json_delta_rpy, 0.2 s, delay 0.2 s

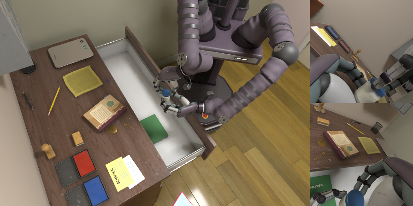R 544 -275 336, 1 0 -100, -14 -99 0, 32, tips 15 14 140, 24 62 140, 5 61 141, -9 37 58, -23 35 52. L 547 -266 295, -45 -89 0, -89 45 1, 33, tips 16 -17 140, 21 -66 140, 7 -65 141, -9 -37 57, -23 -36 52. Camera 1160 -272 1171, -54 -4 -84, -16 98 6

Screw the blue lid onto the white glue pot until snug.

{"right": {"position": {"x": -0.4, "y": 1.8, "z": -0.3}, "rotation": {"roll": -0.2, "pitch": -0.2, "yaw": -22.1}, "grip": 0.15}, "left": {"position": {"x": -0.5, "y": 0.3, "z": 0.9}, "rotation": {"roll": 0.0, "pitch": 0.0, "yaw": 4.5}, "grip": 0.16}}
